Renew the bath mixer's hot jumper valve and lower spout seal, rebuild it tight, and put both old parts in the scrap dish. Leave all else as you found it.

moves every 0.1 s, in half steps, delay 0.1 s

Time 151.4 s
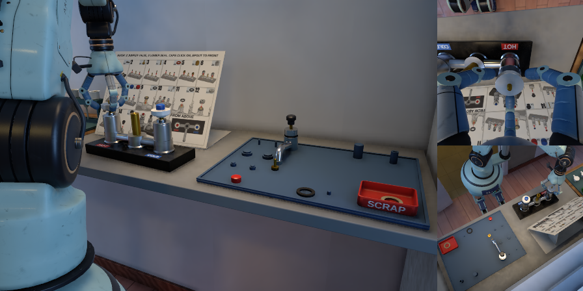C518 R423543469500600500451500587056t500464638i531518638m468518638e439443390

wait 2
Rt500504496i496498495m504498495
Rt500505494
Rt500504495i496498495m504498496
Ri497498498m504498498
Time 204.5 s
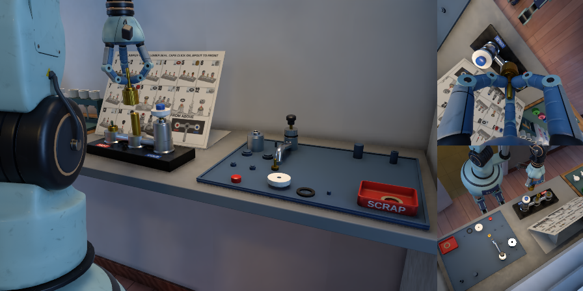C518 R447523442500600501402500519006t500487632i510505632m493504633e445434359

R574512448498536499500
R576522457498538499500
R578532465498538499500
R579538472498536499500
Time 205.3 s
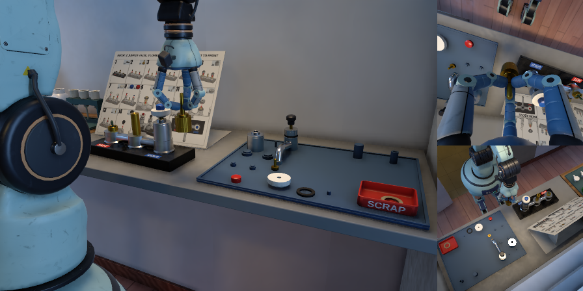C518 R481537425499600500427499569006t500487632i510505632m493504633e442433356

R585562482499532497500
R577566483499530497500
R561564487499524497500
R539560493499518497500
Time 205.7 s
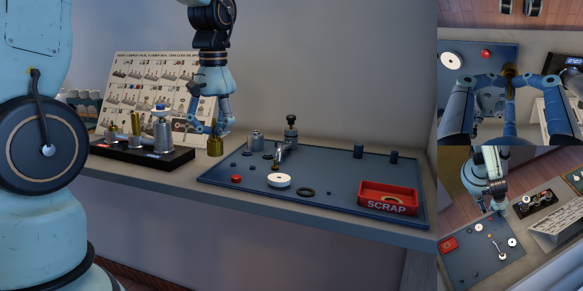C518 R499552421499600500447500585006t500487632i510505632m493504633e452437369

R521550496501510498500
R508538498500504500500
R503524499
R500514500
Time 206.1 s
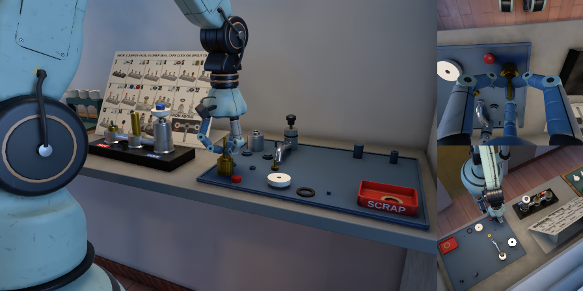C518 R502561420499600500451500587006t500487632i510505632m493504633e456439374

R499508502501500498500
Rm511495492
R500500500
hold
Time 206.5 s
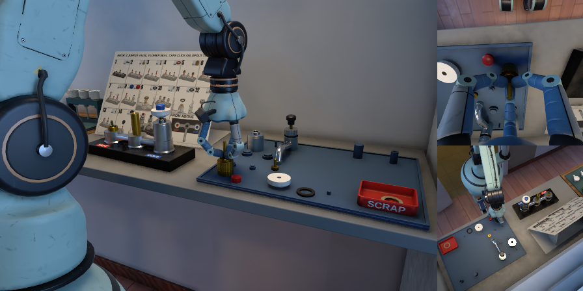C518 R502562421500600500451500587006t500487632i510505632m493504633e457439375

R500500500
Rt500503498i494497496m506497496
Rt500499500i499500500m501500500
R500498500t500498500i502501500m498501500
Rt500496500i504502500m496502500
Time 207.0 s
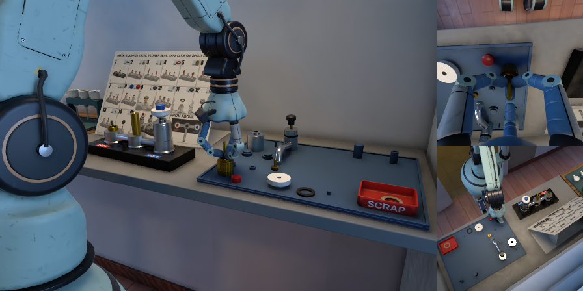C518 R502562420500600500451500587008t500486632i511506633m492505633e457439375

R500492500t500489501i509505499m488507499
R500480500t500489500i509506500m488507499
R500462500t500495500i507504500m491505500
R498446499i503502501
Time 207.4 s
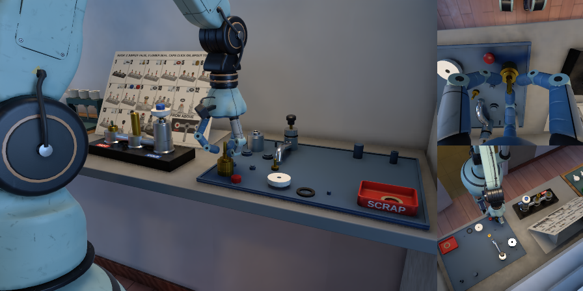C518 R502559421500600500451500587028t500476633i518510632m482510632e456439374

R489438503
R473438514
R453442528
R436446539
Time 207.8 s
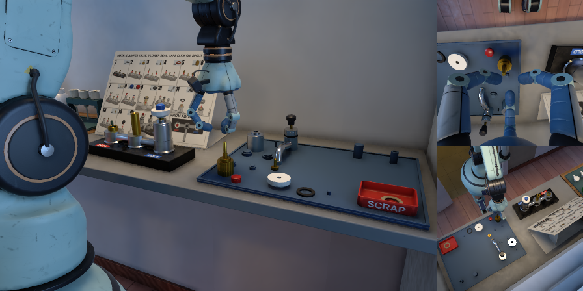C518 R498546423500600500451500587030t500477632i520512633m480511633e450436367

R424450546
R419454548
R418458549
R414464552
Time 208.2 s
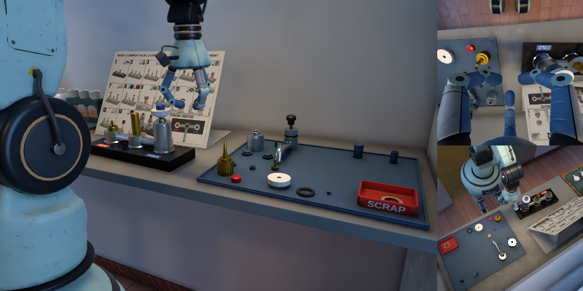C518 R481535433501600500451500587030t500477632i520512633m480511633e445434362

R414470552
R413478553
R412488555
R410498554
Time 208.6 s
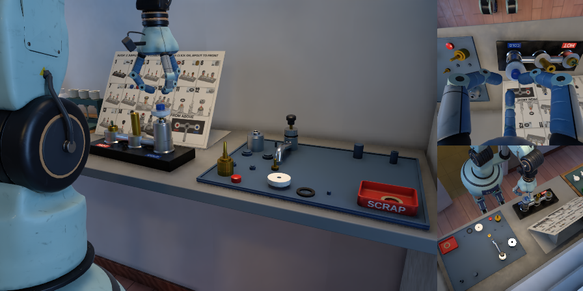C518 R462528445501600500451501587030t500477632i520512633m480511633e445434363

R410506554
R409514556
R409522556
R413528553
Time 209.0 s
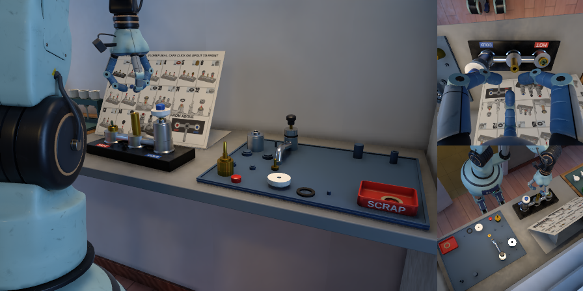C518 R442530456501600500451501587030t500477632i520512633m480511633e445437373

R421532549
R432536541
R449538532
R470538520
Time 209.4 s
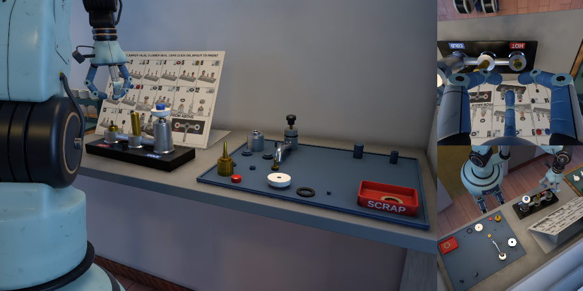C518 R426537466501600500451501587030t500477632i520512633m480511633e441441385

R485534510
R495526504
R500516500
hold
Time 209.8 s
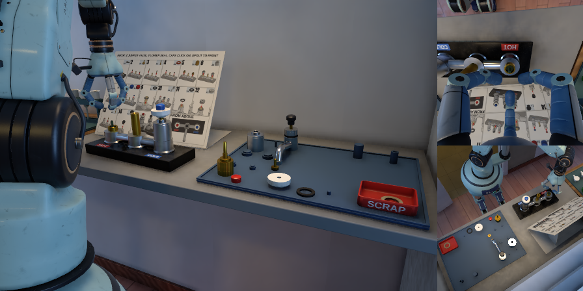C518 R423543468500600500451500587030t500477632i520512633m480511633e439443390

hold
hold
R500512500t500502500i498499499m502499499
R500524500t500505498i494497497m505497497
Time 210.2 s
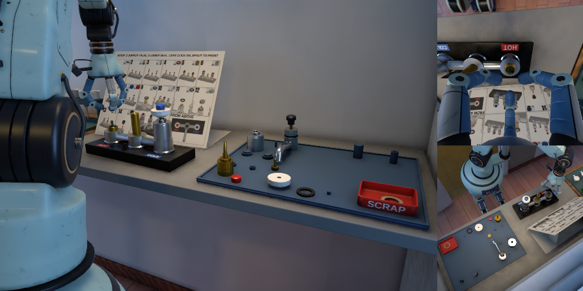C518 R423544468500600500451500587030t500477632i520511633m480511633e439443390

R499534502t500502500i498499499m502499499
R500540500t500504498i495497497m505497497
R500534500t500498501i501501501m498501501
R500522500t500501499i497498499m503499499
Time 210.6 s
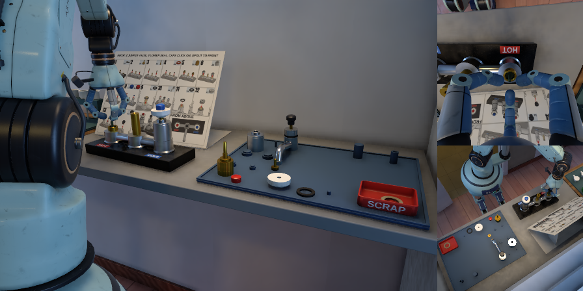C518 R423552468500600500451500587021t500481631i516509631m484509630e439445393

R500516500t500498501i502501502m498501502
R500510500t500502499i497498499m503498499
R500504500t500500502i502501502m499501502
Rt500500501
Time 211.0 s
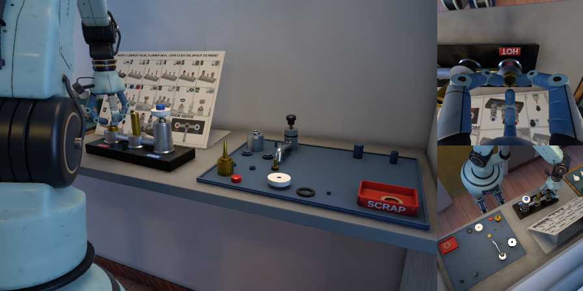C518 R423555468500600500451500587021t500481631i515509631m484509631e439446395

R500500500
hold
Rt500505500i496498500m504497500
hold
Rt500505500i495497500
Rt500504500i496497500m504498500
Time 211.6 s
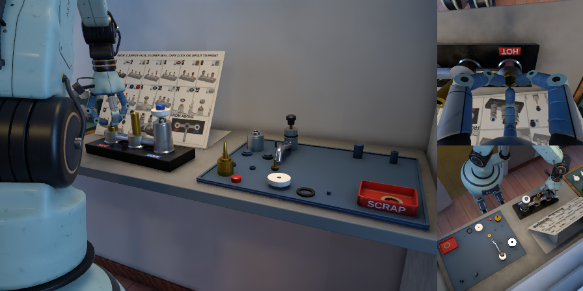C518 R423555468500600500451500587016t500484632i514508633m486508632e439446395

Rt500504500i496497500m504498500
Rt500504500i495497500m504498500
Rt500504500i495498500m504498500
Rt500504500i495498500m504498500
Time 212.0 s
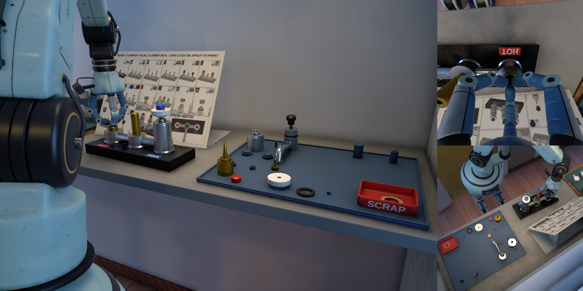C518 R423555468500600500451500587006t500489632i509505633m490506633e439446395

Rt500499500i495497500m500499500
Rt500501499i497498498m502498498
Rt500503497i495497495m505497495
Ri496498495
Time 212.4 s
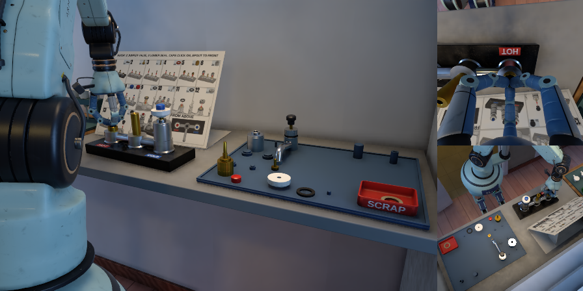C518 R423555468500600500451500587003t500489633i507504634m491505633e439446395

R500498500
R500486500i497498497m505498497
R500474500
R501462498
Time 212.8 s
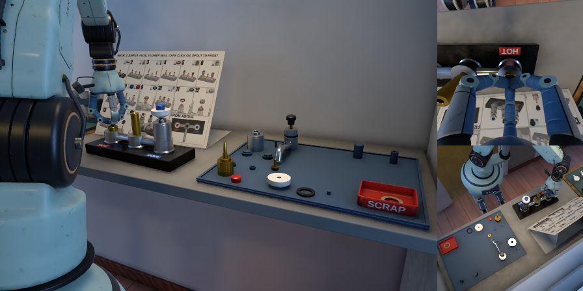C518 R423554468500600500451500587002t500490632i507504632m492505632e439446394

R503454495
R518450481500502500500
R537452461500504500500i496498497
R554460443498506499500t500504498m505497497
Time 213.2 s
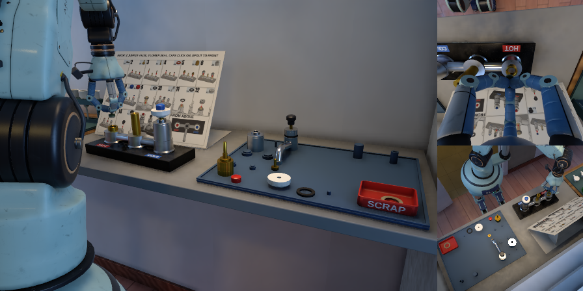C518 R426543465500600501452499588002t500490632i507504632m492505632e441441385

R567468433498508499500i495497497
R572474424500508500500t500504497i494497496m506496496
R573480422500508500500t500504497
R574482425498508499500
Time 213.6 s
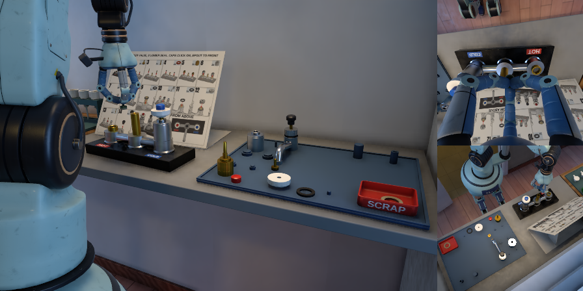C518 R438536452500600501456499590001t500491632i507504632m492505632e444436372

R576484429497508498500
R583490430498510499500
R586494432498510499500
R588498440498510499500
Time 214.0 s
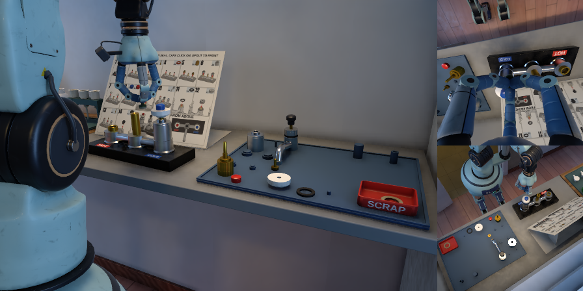C518 R456533436500600501462499593001t500491632i507504632m492505632e444433357

R592502445498510499500
R595508452498510499500
R598512455497510498500
R600514459498512496500
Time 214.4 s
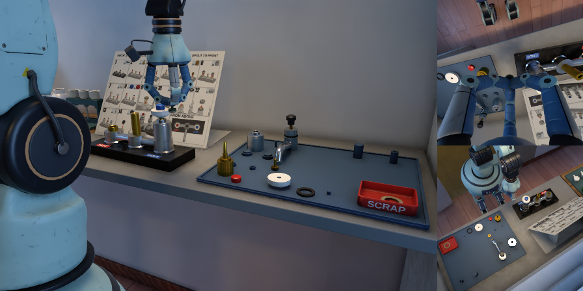C518 R475533424499600501469499595001t500491632i507504632m492505632e440433352

R602514460499512497500
R600516459499510497500
R602516460499510497500
R602516460499512497500
